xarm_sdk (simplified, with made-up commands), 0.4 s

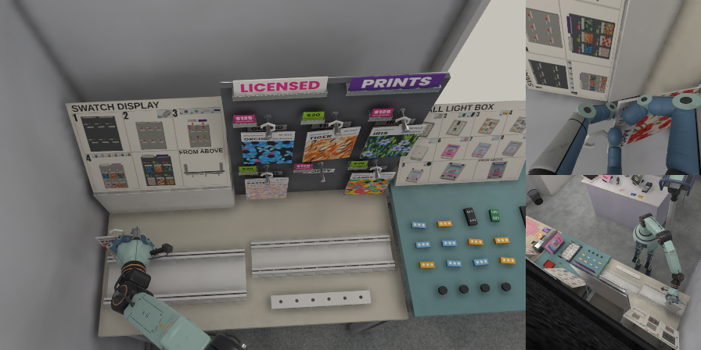R 600 534 243, 87 16 -47, -50 34 -80, 21, tips 0 14 131, 17 11 108, -16 12 107. Base. Camera 207 200 1425, 41 -2 -91, -5 -100 0
arm.set_servo_cartesian([600.5, 533.5, 243.2, -120.5, 21.8, -91.8])
arm.set_gripper_position(123)
arm.move_thumb(0.0, 14.3, 130.5)
arm.move_index(17.2, 10.8, 107.6)
arm.move_middle(-16.5, 11.7, 106.5)
base.move(0.0, 0.0, 0.0)

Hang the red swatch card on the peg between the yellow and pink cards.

arm.set_servo_cartesian([602.5, 434.1, 258.4, -133.5, 16.4, -92.4])
arm.set_gripper_position(151)
arm.move_thumb(0.0, 23.4, 119.8)
arm.move_index(16.9, 10.3, 108.2)
arm.move_middle(-16.3, 10.0, 107.4)
base.move(-0.1, 0.0, 0.0)
